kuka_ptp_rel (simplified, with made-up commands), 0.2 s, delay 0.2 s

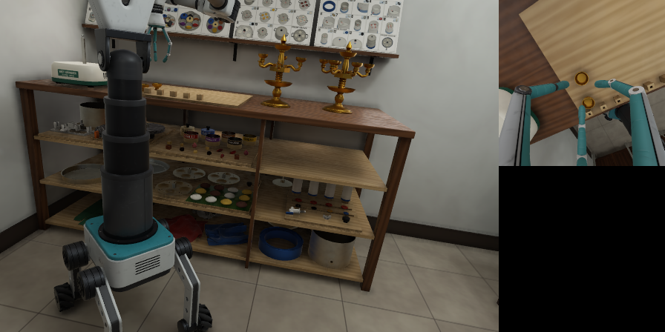R joints 68 63 -60 91 -101 100 43, 523 -367 959, -1 0 -100, -95 33 1, 61, tips 0 -36 199, 32 18 200, -32 19 199. Torso joints 379. Base. Camera -970 379 1016, 68 -66 -33, -67 -74 10

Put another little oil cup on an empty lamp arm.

PTP_REL {A1 -1.16, A2 -0.36, A3 -0.38, A4 -0.62, A5 -0.63, A6 -1.50, A7 -0.22}
GRIP(61.1)
